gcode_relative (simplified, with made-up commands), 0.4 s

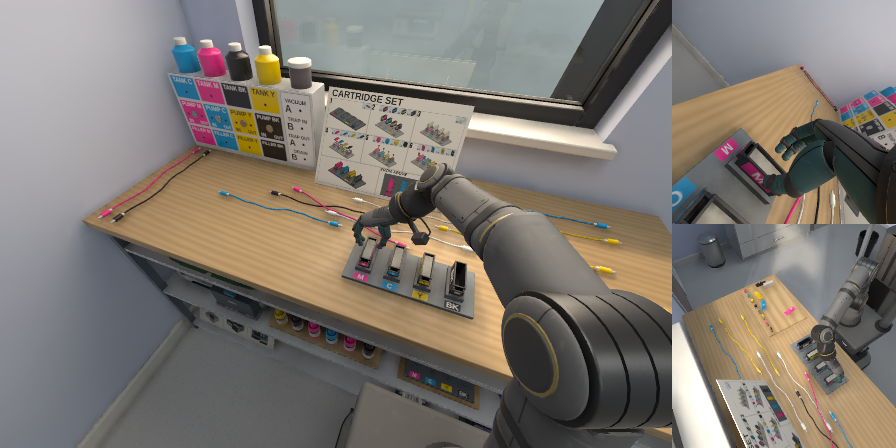R 418 255 79, 2 1 -100, 0 100 1, 30, tips 13 18 105, 20 61 105, 5 61 106. Base. Camera 15 188 552, 65 25 -72, 36 -93 0

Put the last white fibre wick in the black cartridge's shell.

G91 G1 X-7.6 Y-83.0 Z12.4 A-0.2 B0.0 C-16.5 S30.8
